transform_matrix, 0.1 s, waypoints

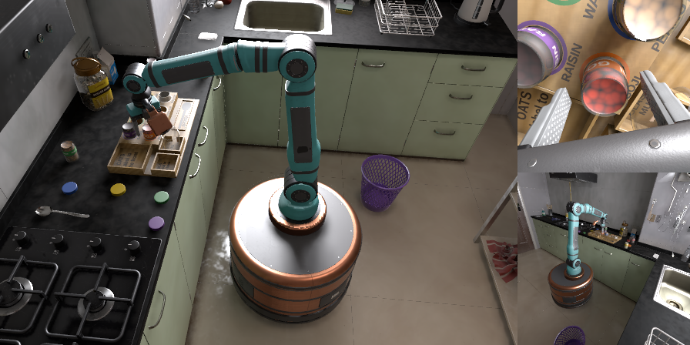R 12 601 895, -1 0 -100, 66 -75 0, 74. Base. Camera -1121 21 1953, 68 9 -73, 15 -99 2
matrix: 0.752 0.659 -0.005 0.012 0.659 -0.752 0.000 0.601 -0.004 -0.003 -1.000 0.895; gripper: 0.074
base: 0.000 0.000 0.000

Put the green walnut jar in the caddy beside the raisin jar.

matrix: 0.756 0.654 0.003 0.000 0.654 -0.756 -0.004 0.625 0.000 0.005 -1.000 0.954
base: 0.000 0.000 -0.001
